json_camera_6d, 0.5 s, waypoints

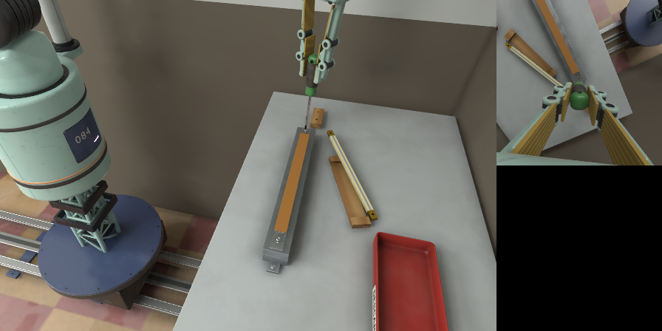R 151 -224 790, 0 73 68, -65 -51 56, 32. Camera 600, -1 -73 -68
{"arm": {"position": [0.151, -0.224, 0.790], "rotation": [-0.757, 0.447, -0.478, -0.654, -0.512, 0.557], "gripper": 0.032}}

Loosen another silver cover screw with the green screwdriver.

{"arm": {"position": [0.154, -0.224, 0.790], "rotation": [-0.992, -0.081, 0.095, 0.125, -0.675, 0.727], "gripper": 0.000}}
